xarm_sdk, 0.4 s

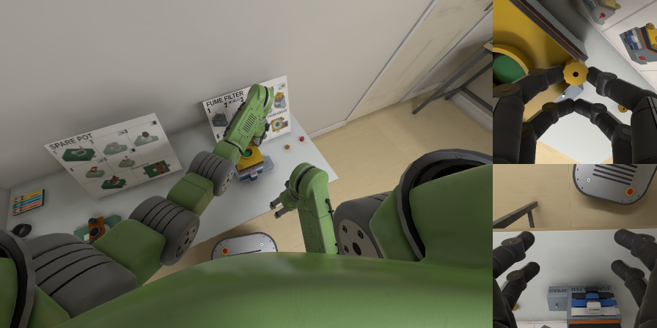R 233 -191 179, 0 0 -100, -26 97 0, 79, tips 18 -48 147, 18 47 146, -18 48 147, -18 -48 147. L 548 -134 158, 0 0 -100, 82 -57 0, 17, tips 18 17 147, 18 -16 147, -18 -6 143, -18 6 143. Base. Camera 94 -13 856, 44 -7 -89, -17 -99 0
right.set_servo_cartesian([232.5, -190.9, 178.9, 179.9, 0.3, -165.1])
right.set_gripper_position(534)
right.move_thumb(18.4, -47.8, 146.9)
right.move_index(18.4, 47.4, 146.4)
right.move_middle(-18.4, 48.4, 147.0)
right.move_ring(-18.4, -48.1, 146.7)
left.set_servo_cartesian([547.9, -133.6, 158.5, 179.9, -0.1, 55.2])
left.set_gripper_position(114)
left.move_thumb(18.1, 16.5, 146.9)
left.move_index(18.4, -16.4, 146.9)
left.move_middle(-18.4, -5.7, 143.0)
left.move_ring(-18.4, 5.7, 142.9)
base.move(0.0, 0.0, 0.0)

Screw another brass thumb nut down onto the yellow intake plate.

right.set_servo_cartesian([232.7, -190.9, 178.9, 180.0, 0.3, -165.1])
right.set_gripper_position(536)
right.move_thumb(18.4, -47.7, 146.9)
right.move_index(18.4, 47.8, 146.3)
right.move_middle(-18.4, 48.3, 147.1)
right.move_ring(-18.4, -47.7, 146.7)
left.set_servo_cartesian([544.2, -130.1, 158.8, 180.0, -0.1, 40.4])
left.set_gripper_position(20)
left.move_thumb(18.1, 0.1, 140.1)
left.move_index(18.4, 5.1, 137.7)
left.move_middle(-18.4, 4.5, 138.4)
left.move_ring(-18.4, -4.4, 138.4)
base.move(0.1, 0.0, 0.0)
